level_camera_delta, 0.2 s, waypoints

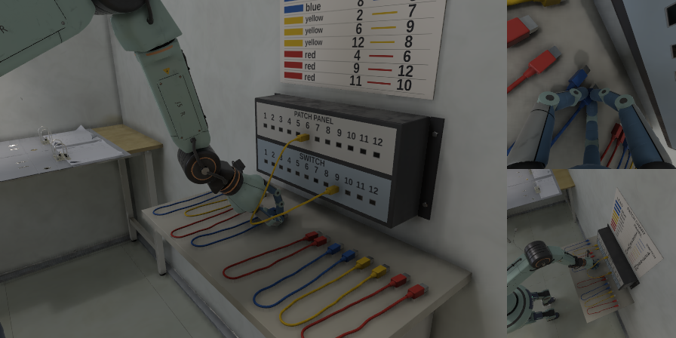R 44 395 792, 63 67 38, 74 -37 -57, 8, tips 0 -15 145, 6 3 146, -13 8 146. Base. Camera 414, -1 34 94, 100 3 0

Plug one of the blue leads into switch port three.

R495486496500500500492t500505498i493496496m509494495
